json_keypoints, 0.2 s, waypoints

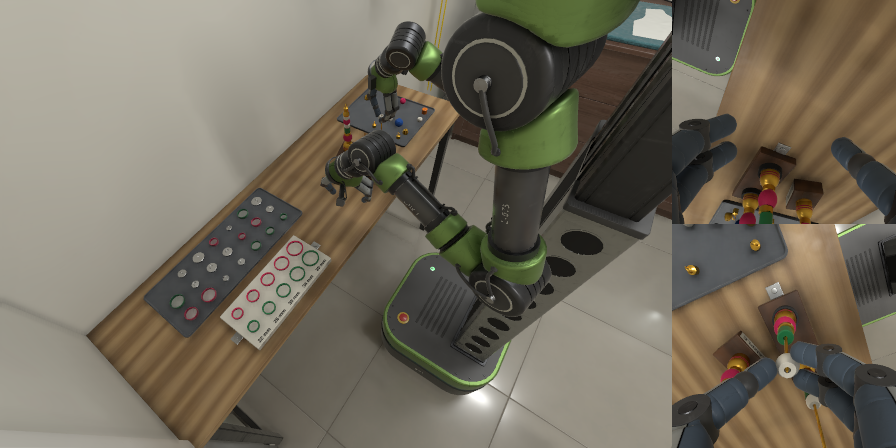R 428 -109 999, 0 1 -100, -95 32 0, 11, tips 0 -14 145, 12 13 147, -12 14 146. L 376 145 936, 10 -25 -96, 93 37 0, 71, tips 0 45 145, 12 -43 146, -12 -43 147. Base. Camera 29 603 1629, 38 -42 -82, -82 -57 -8
{"right": {"points": [428.3, -109.4, 1119.2, 442.8, -113.5, 999.2, 413.9, -103.8, 999.2], "thumb": [0.0, -13.9, 145.5], "index": [11.5, 13.4, 146.7], "middle": [-11.5, 14.0, 146.2]}, "left": {"points": [363.6, 175.1, 1051.5, 418.3, 161.2, 936.2, 333.4, 127.8, 936.0], "thumb": [0.0, 45.0, 145.3], "index": [11.5, -43.5, 146.4], "middle": [-11.5, -43.3, 146.9]}, "base": [0.0, 0.0, 0.000]}

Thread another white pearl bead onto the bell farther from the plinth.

{"right": {"points": [428.1, -109.6, 1079.1, 441.0, -113.1, 959.1, 415.3, -104.5, 959.1], "thumb": [0.0, -12.2, 144.9], "index": [11.5, 11.7, 146.1], "middle": [-11.5, 13.0, 145.8]}, "left": {"points": [363.5, 175.0, 1051.6, 418.5, 161.3, 936.2, 333.2, 127.8, 936.0], "thumb": [0.0, 44.6, 145.2], "index": [11.5, -43.2, 146.4], "middle": [-11.5, -43.2, 146.8]}}
